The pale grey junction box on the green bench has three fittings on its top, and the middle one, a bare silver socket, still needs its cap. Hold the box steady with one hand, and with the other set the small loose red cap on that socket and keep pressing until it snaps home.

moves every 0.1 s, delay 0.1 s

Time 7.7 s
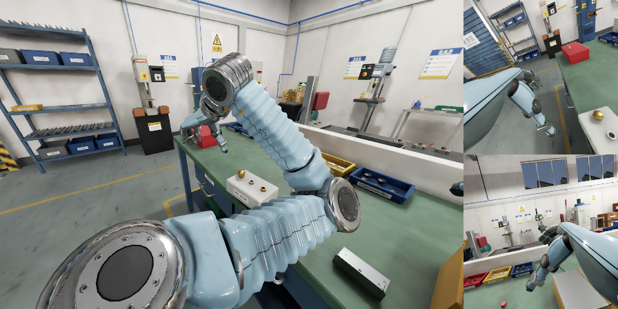C525 R582520287503557582593468518108t516523626i525655627m507655627r489656622l472656603e603527202 L481543362523596518573496431108t516477626i525345627m507345627r489344622l472344603e542552306

hold
Li499500500m500502500
Li497500500m499522502r500512503l500503502
Li494500500m498556492r499548501l502530515
Li493500500m500571471r500578477l507571508
Lm502557455r502573450l509585472
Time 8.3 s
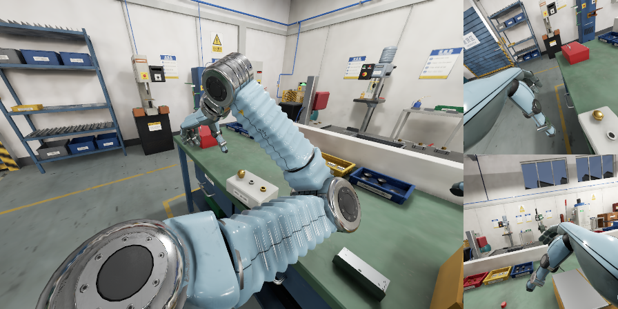C525 R582520287503557582593468518108t516523626i525655627m507655627r489656622l472656603e603527202 L481543362523596518573496431101t516477626i522345627m505373628r488364626l473354610e542552306

Lr502539454l504556448
Li499500500l502520459
Lt500501500m500503495r501501496l500502481
Lt500501499m500501498r500501497l501501493
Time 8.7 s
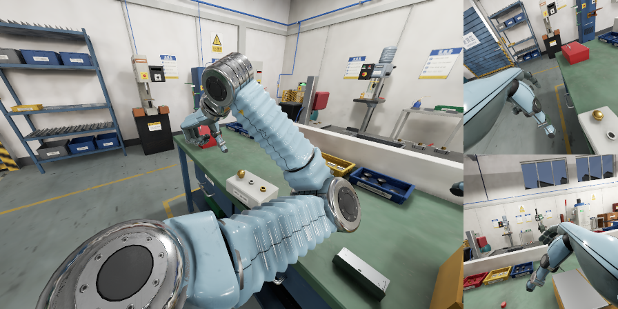C525 R582520287503557582593468518108t516523626i525655627m507655627r489656622l472656603e603527202 L481542362523596518573496431073t516477627i517345627m507430584r490436575l479439570e542552306

R500501501500499499500t500505500i500495500m500495500r500495500l500497502e501507501 L502500500500501500500t500495501i500508500r500501497l501500495
R502504505499494497500e503533502 L510502500501506502500t500478501i500512500
R505508508498490494500t500505500i500495500m500495500r500495500l500497502e505547494 L521504501502512504500t500489500i500512500
R509511510498487492500t500501500i500499500m500499500r500496500l500498501e504538477 L533505502502518506500t500492499i500512500
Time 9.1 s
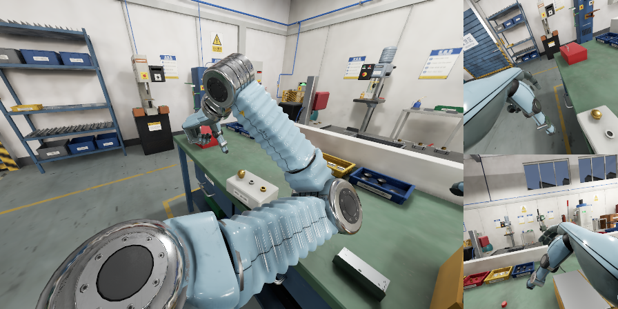C525 R582521288501558582591466523108t516527626i525651627m507651627r489652622l472653605e604533202 L483543362523596518570497429061t516470628i516353627m507431582r490437572l479439563e543553305

R509511511498484491500t500506501i500495501m500497500e503526462 L541506502502523507500t500495500i500512500
R509512512498483490500t500501500i500499500m500499500 L544508502503525507500i500512500
R508513512498483490500t500506501i500496501m500497501 L545508502504526507500i500512500e500523483
R508513513497483490500t500500499i500500499m500499500 L546507503504526508500t500495499i500512500e491530497
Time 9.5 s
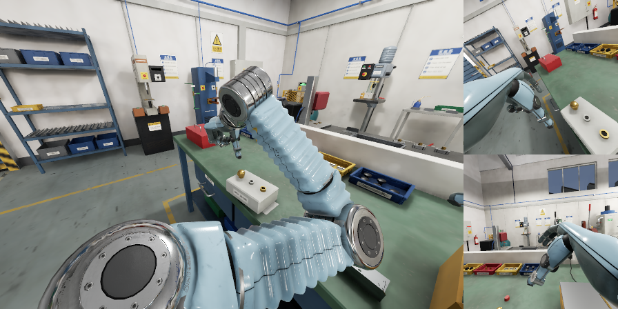C525 R585526294491562578579456544100t516531627i525647628m507648627r489648622l472651606e605546189 L500546363518597515543506410044t516461629i516368627m507431582r490437572l479439563e546559295

R508512514497483490500 L545508503503526508500t500493500i500511500e489530503
R509512514498484491500 L545509503503526507500t500489500i500505500e488526504
R509512513498484491500i500501500 L546508502503527507500t500489500i500503500e488522504
R507513513497483490500t500499500 L546508502503527507500t500489499e491516502
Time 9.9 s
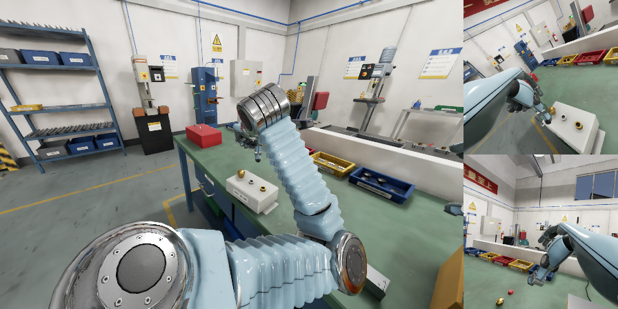C525 R588532300481568571558449564099t516532626i525647627m506647627r489648622l472651606e604549178 L520549364511598515504514401030t516452628i516382627m507431582r490437572l479439563e542572294

R508513513497483490500 L545508503503526507500t499500500i500502500r500500499e494512500
R508512513498484491500 L546508503503526507500t499500500i500503500m500501497r500500497l501500498e496508499
R507510512498485492500 L543508502503525507500t500499500i500501500m500501500r500500499l501500500e495507502
R506507509498488493500 L532506501502519505500t500495500i500502500m500501498r500500499l501500499e495505504
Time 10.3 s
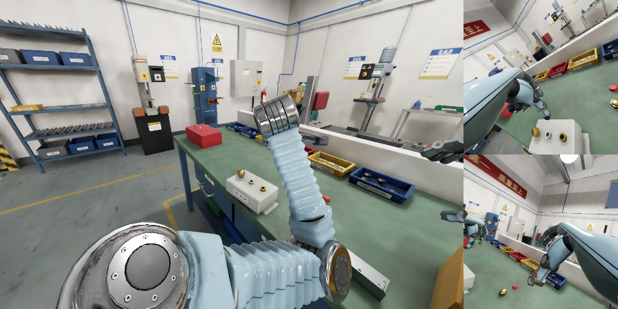C525 R591539305475574562531446578100t516531626i525647627m506647627r489648622l472651606e604541175 L540553365504599516463516408023t516447628i516384627m507431581r491437571l479439562e539578294

R504504507499492495500 L522504501501513503500m500501496r500500497l501500498e495504506
R503503505499494497500 L517503501501511502500t500495499i500498500m500501500r500500501l501500501e495503506
R506503505499495497500 L516503502501510502500t499496499
R507502505499495495500 L519503502502511502500t499500500i500501500m501501500r500500501l500500501
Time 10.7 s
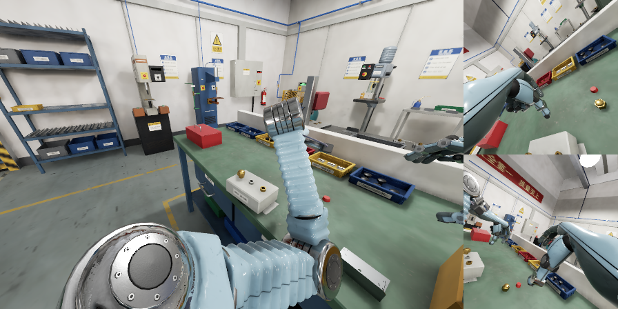C525 R592542309471578556514445583100t516531626i525647627m506647627r489648622l472651606e602521178 L552555365501598518442515420018t517442628i516385627m507431580r491437570l480439561e537580296

R507507508498490493500 L530505501502517504500t499499500i500499500m500500501r500499500l500500501
R507511512497486491500 L540507501503523507500i500499500
R507513514496484490500 L544510503503526507500
R507514514495484490500 L544512502503526507500
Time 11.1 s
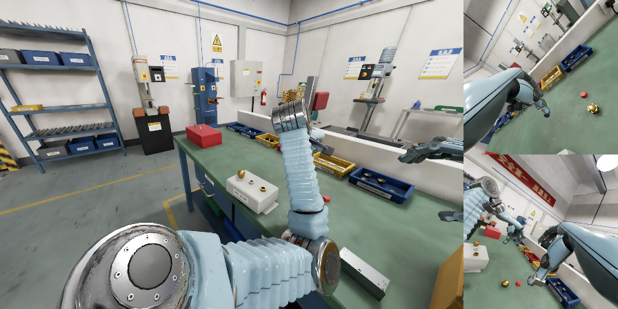C525 R596546313472583549492447584100t516531626i525647627m506647627r489648622l472651606e597505195 L567558366498598521419511442017t517440627i516383627m506431581r491437572l479439563e537578299

R506513514496484490500 L542516501503526507500
R506512514497484491500 L538522502504526507500
R507513514497484491500 L533529502504526507500
R507512515497485491500 L526535501503525506500e483508519
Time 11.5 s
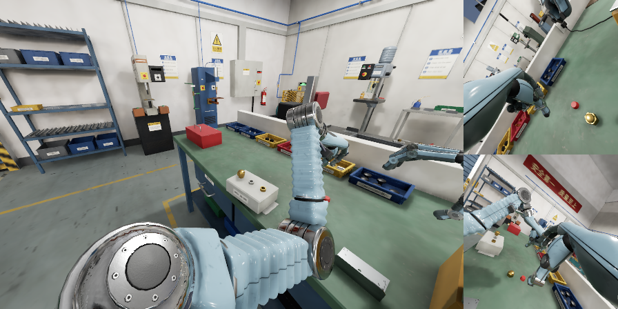C525 R599551318473588538466454582100t516531626i525647627m506647627r489648622l472651606e596507209 L583565367495596526403502474017t517440627i516383627m506431581r491437572l479439563e536576303

R507512515497487492500 L517539500503520505500e476517520
R506512514498490493500 L509540501502513503500e476520514
R505510510499495496500 L504532500e483517505
R504506507 L500522500500502499500e491513499
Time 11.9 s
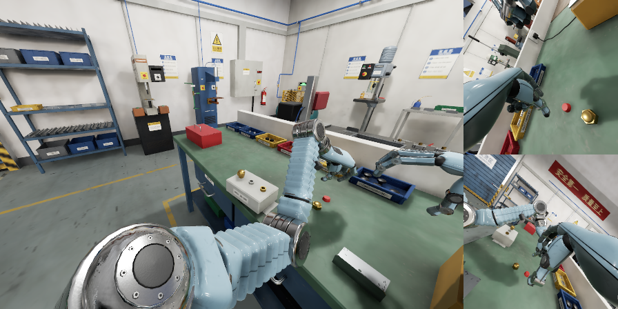C525 R602557324477593529444464574100t516531626i525647627m506647627r489648622l472651606e592519228 L592582367495595532400494504017t517440627i516383627m506431581r491437572l479439563e528581310

R502503503 L499511499
R501501501 L499504500500500500500
hold
hold
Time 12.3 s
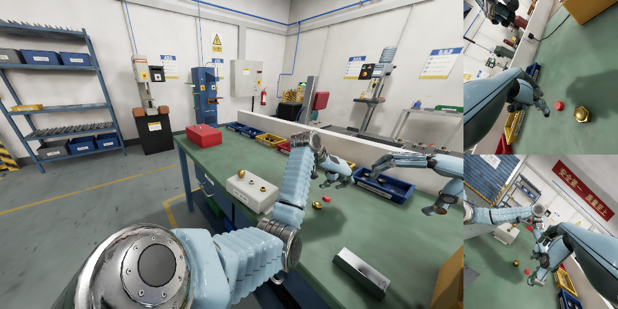C525 R603559326478593528443464574100t516531626i525647627m506647627r489648622l472651606e591523232 L592588367496595532400494506017t517440627i516383627m506431581r491437572l479439563e525585309

hold
L500499500
hold
L500498500
hold
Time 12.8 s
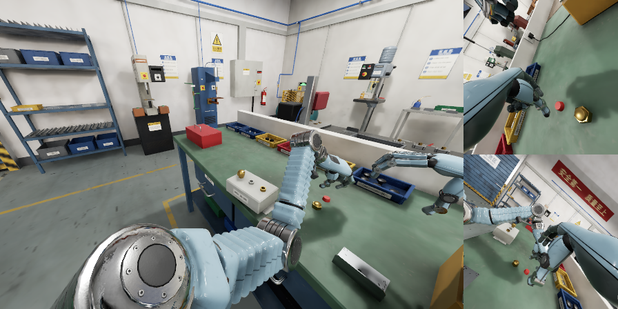C525 R603559326478593528443464574100t516531626i525647627m506647627r489648622l472651606e591523232 L592588368496595532400494506017t517440627i516383627m506431581r491437572l479439563e526585310

hold
hold
L500510499501500500500i500502500m501501500l501500500e493509500
L500521498503500500500t499498500i500503500m501501497r499500497l501500497e486517499
R500500500 L500526498504500499500t499499500i500501500m500501500r499500500l501500500e485520495
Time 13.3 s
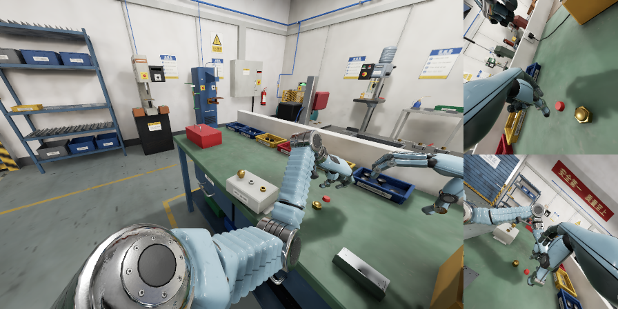C525 R603559326478593528443464574100t516531626i525647627m506647627r489648622l472651606e591523232 L593589368496595532400494506017t517440627i516383627m507431581r491437572l479439563e524586310

L500525498503500499500t499498500i500502500m500501497r500500498l501500498e485518495
L500520499502500499500t499500500i500501500m500501500r500500501l501500501e487514498
L500514500502500499500t499499500i500503500m501501497r500500498l501500499e490510500
Li500502500m501501496r500500497l500500497
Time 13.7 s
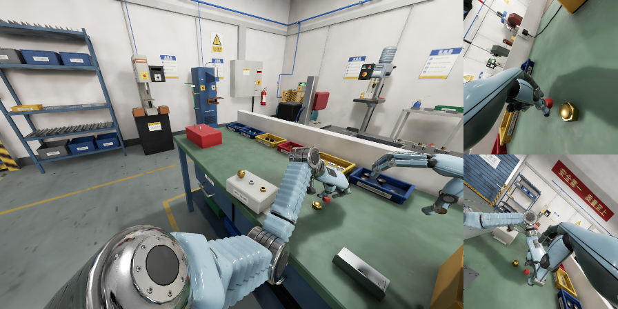C525 R604559326478593528443464574100t516531626i525647627m506647627r489648622l472651606e591523232 L593600367497593537400494505014t517439628i516386627m507431581r491437570l480439561e518593308

L500501499r500500496
Lt499498499i500497500m500500501r500500503l500500502
Li500497500r500500503l501501504
Ll501500503
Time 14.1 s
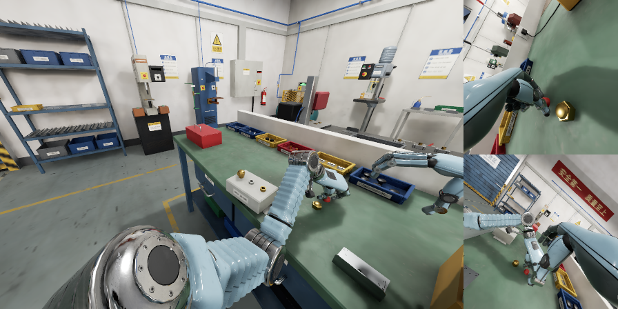C525 R604559326478593528443464574100t516531626i525647627m506647627r489648622l472651606e591523232 L593601367497593538400495505013t518439628i516387627m507431581r491437568l479439559e517595308

Lt499499500r499500501l501500501
Lt499493501i500512500
Lt499488499
Lt499490499i500505500
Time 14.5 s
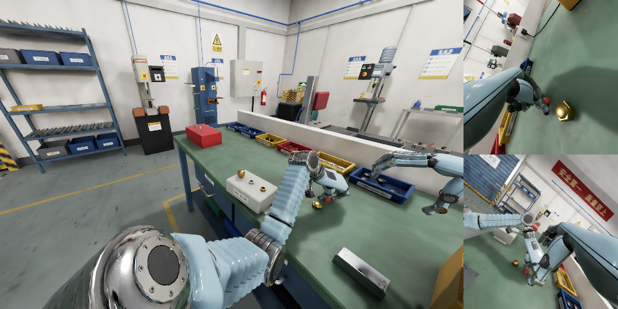C525 R604559326478593528443464574100t516531626i525647627m506647627r489648622l472651606e591523232 L593601367497593538400495505006t518433628i516391627m507431582r490437572l479439563e517595308

Lt499495500
Lt499499500i501504499m500501499r500500499l501500499
Lt499499500i501508499m501501496r500500497l501500497
Lt498497499i501510498m501501496r500500496l501500496
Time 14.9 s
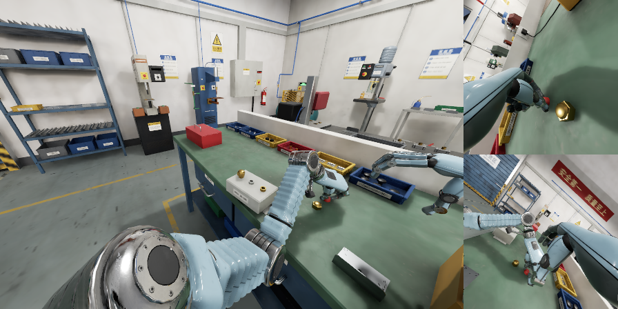C525 R604559326478593528443464574100t516531626i525647627m506647627r489648622l472651606e591523232 L593601367497593538400495505000t518429628i517392627m506432582r490437571l479439562e517595308

Lt499496499m501501496r500500496l501500496
L497496500t499493498i502511499m501501496r500500496l501500496
L492490501t499492497m501501496r500500496
L487482501500499500500i501510499m501501496r500500496l501500497
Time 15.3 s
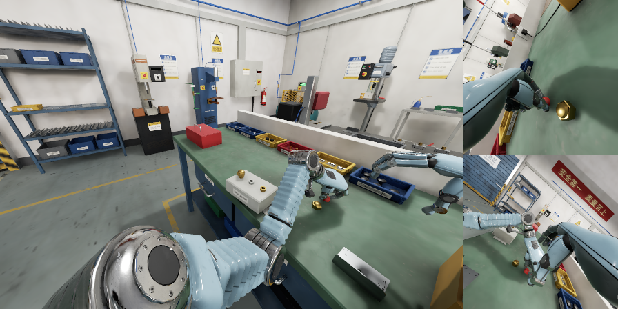C525 R604559326478593528443464574100t516531626i525647627m506647627r489648622l472651606e591523232 L592600367497593538400495505000t518429628i517394628m507435581r491438566l479439557e517595308

L482475502500496500500m501501496r500500496l500500497
L480471502500491501500
L479470502500486501500m501501495r499500497l500500497
L479471502500483500500
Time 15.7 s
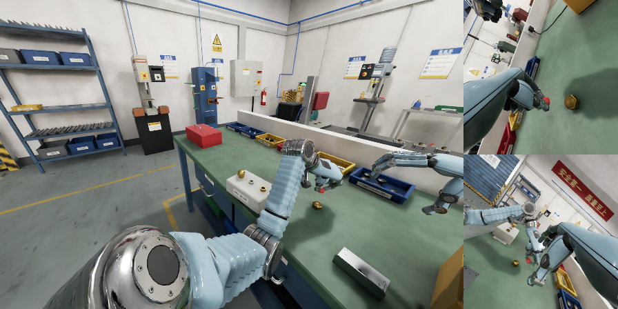C525 R603559326478593528443464574100t516531626i525647627m506647627r489648622l472651606e591523232 L584589368493592538400495495000t519428627i516393628m507437581r491438562l479439554e516593310

L477473503500482500500t498493497r499499498l500499498
L474476503500482501500
L472478504499482501500e504494502
R495501502 L470480504499482500500m501500494r500498499l501499499
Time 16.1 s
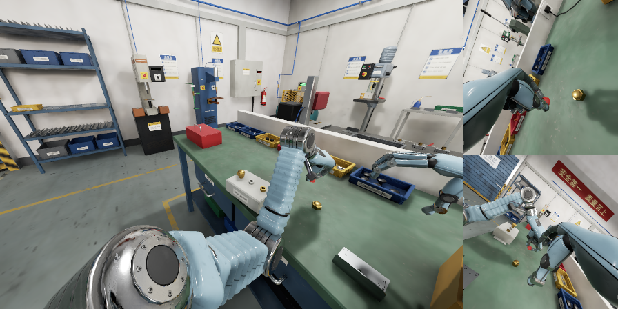C525 R604559326478593528443464574100t516531626i525647627m506647627r489648622l472651606e591523232 L573578370484592534405495469000t519428627i516393628m506438581r490438559l478438552e517592311

R487504506500501500500 L469483504500482501500
R477507510500503500500 L467487505500482501500
R468511514500504500500 L466490505500482501500t497494498m501500494r499498499
R462513517501505499500 L465493504500482501500
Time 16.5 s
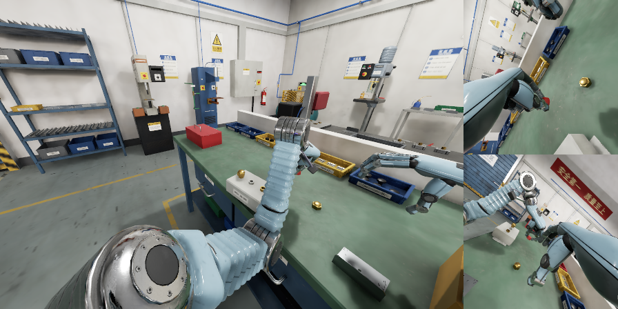C525 R596562329479593529446464576100t516531626i525647627m506647627r489648622l472651606e591519230 L558572371476593528417495445000t519428627i516393628m506438580r491436558l478437551e516591313

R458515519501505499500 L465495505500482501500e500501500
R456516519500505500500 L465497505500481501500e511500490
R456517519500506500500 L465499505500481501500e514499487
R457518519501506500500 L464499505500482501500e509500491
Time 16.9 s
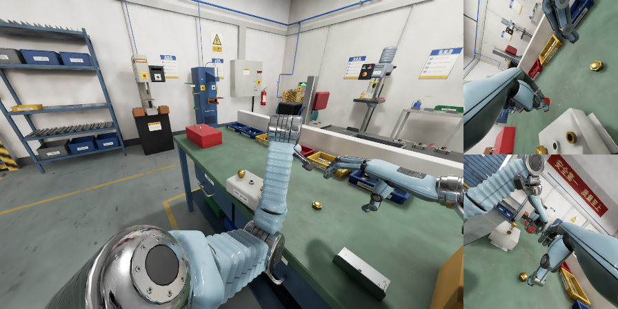C525 R576570339482593531453464581100t516531626i525647627m506647627r489648622l472651606e589514230 L540570374468593519438495422000t518429627i516394628m506438580r490435558l478437551e518591311

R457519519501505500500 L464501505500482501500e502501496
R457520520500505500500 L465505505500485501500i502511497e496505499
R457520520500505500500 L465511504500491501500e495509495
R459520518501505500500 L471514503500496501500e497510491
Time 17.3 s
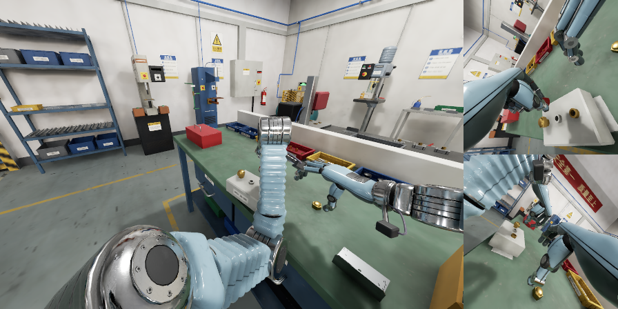C525 R559577347484594532459465584100t516531626i525647627m506647627r489648622l472651606e588517234 L527571375465593513454495411000t518429627i516394628m506438580r490435558l478437551e518592310

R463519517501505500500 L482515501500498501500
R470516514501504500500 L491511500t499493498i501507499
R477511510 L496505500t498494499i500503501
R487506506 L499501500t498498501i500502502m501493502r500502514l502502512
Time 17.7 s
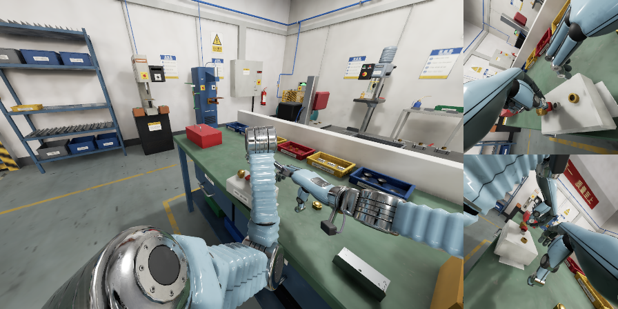C525 R545585354486593533464464586100t516531626i525647627m506647627r489648622l472651606e586530240 L519577376464593512457495410000t519423626i518403626m506438580r490435558l478437551e516597306

Lt497497500i500503501
Lt498499500l501501509
R500499499500500500500 Li499497500r500500503
R505497497 L498497501502499504500t498506501i499484500
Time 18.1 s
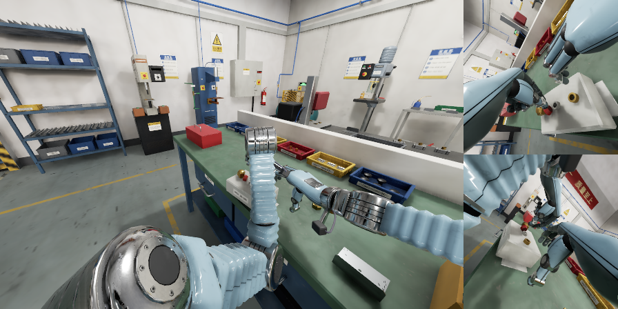C525 R543586355486593533464464586100t516531626i525647627m506647627r489648622l472651606e586533242 L519577376464593512457495410000t518422627i518404628m507432581r490437571l479440563e516597306

R512494494 L497494503506498510500t498513501i498480500
R522490490 L496493504508498515500i499485500m500500501
R530486486 L495493504508497516500
R533484485 L495492505507497514500t499505500
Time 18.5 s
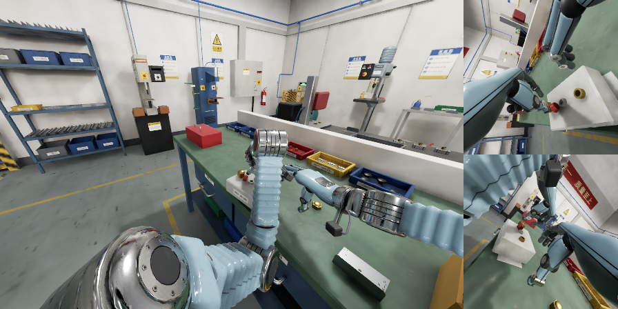C525 R550583352486593533464464586100t516531626i525647627m506647627r489648622l472651606e587529239 L517574378449584518461496408009t517433628i516384628m507431582r490437571l479439563e513598307

R532485486 L496493504506498511500t499506500e496503500
R526488488 L497495503504499507500t500502499e501502497
R518491491 Lt500500498
R510495495
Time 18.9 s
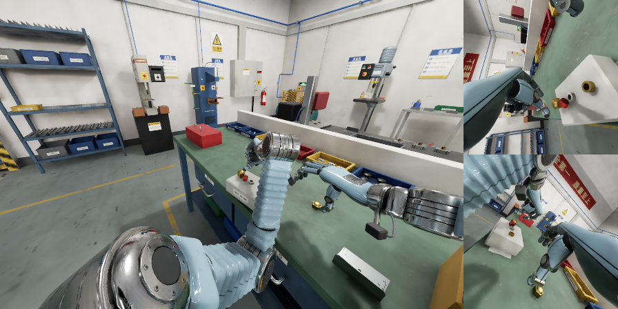C525 R562577346486593534464464586100t516531626i525647627m506647627r489648622l472651606e590520232 L515571380437574522464497407017t517440628i516383628m507430582r490437571l479439563e511599307

hold
hold
L500500499
hold
hold
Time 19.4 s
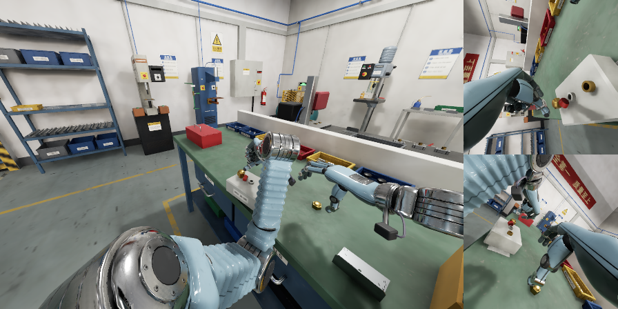C525 R564576346486593533464464586100t516531626i525647627m506647627r489648622l472651606e590518231 L515572380437574523464497407017t517440627i516383628m507430582r490437571l479439563e512599307

L499500499
hold
L500500499
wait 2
L498507499500504500500i500501500
